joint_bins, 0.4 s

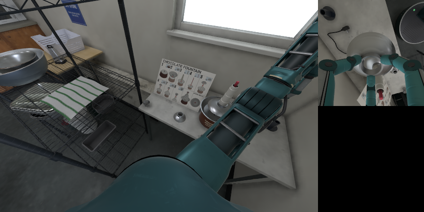R joints 51 87 49 -21 -101 -158, 427 -500 389, 0 0 -100, -9 100 0, 43, tips 0 -30 152, 26 15 152, -25 14 152. Torso joints 539. Base. Head 0 51. Camera 106 -1 688, 63 0 -78, 0 -100 0

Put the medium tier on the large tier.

101 142 124 125 118 130 48 128 128 128 128 127 128 128 128 128 128 128 128 128 128 128
